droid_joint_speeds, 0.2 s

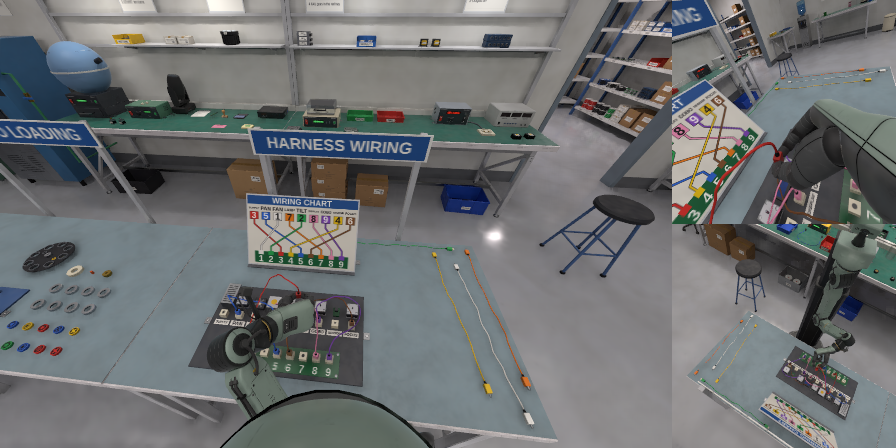R joints -37 -5 133 -57 -104 121, 503 67 997, 78 5 -63, -1 -99 -10, 2, tips 20 42 148, 21 72 150, 8 54 76, -13 51 67. Torso joints 649. Base. Head -6 42. Camera 113 -8 1636, 74 -7 -67, -10 -100 0

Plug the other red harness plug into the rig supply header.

[0.00, 0.00, 0.00, 0.00, 0.00, 0.00, 1.00, 0.000, 0.000, 0.000, 0.000, 0.000, 0.000, 0.000, 0.000, 0.000, 0.000, 0.000, 0.000, -0.087, 0.000, 0.000, 0.00, 0.00, 0.00]
